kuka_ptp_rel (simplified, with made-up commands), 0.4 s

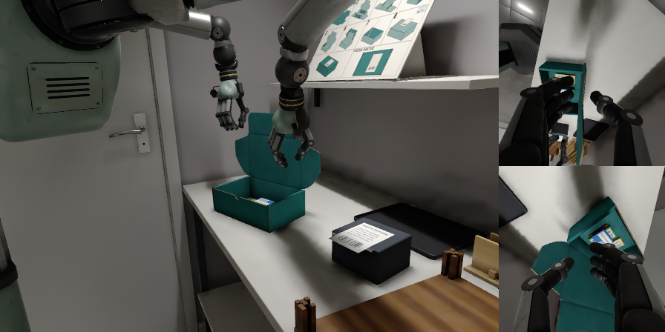R joints 102 43 -112 110 -56 -5 16, 563 -147 978, 26 23 -94, -76 65 -5, 24, tips 0 -21 144, 23 20 146, 0 20 146, -23 20 146. L joints 110 19 -122 71 -65 31 -39, 650 141 1037, -1 -13 -99, 100 -5 0, 25, tips 0 23 145, 23 -21 147, 0 -20 146, -23 -21 147. Torso joints 788. Base. Camera -128 -653 1186, 70 67 -26, 68 -73 -6

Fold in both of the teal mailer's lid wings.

R: PTP_REL {A1 3.80, A2 -3.70, A3 -0.89, A4 -9.23, A5 -4.41, A6 12.43, A7 -18.49}
R: GRIP(26.5)
L: PTP_REL {A1 0.02, A2 0.03, A3 0.02, A4 0.07, A5 -0.01, A6 -0.03, A7 0.03}
L: GRIP(25.6)
